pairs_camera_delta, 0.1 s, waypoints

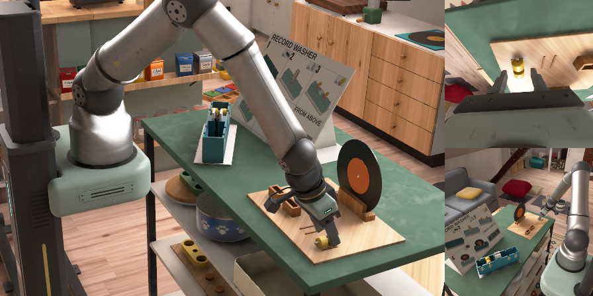R 226 184 1396, 35 76 55, -41 -40 82, 50. Base. Camera 1555, 2 -90 -43

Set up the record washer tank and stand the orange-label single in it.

position x=+0 y=+12 z=+5 rotation rx=-0.1 ry=+0.6 rz=+0.2 | base forward=+0 left=-1 turn_left=+0.0
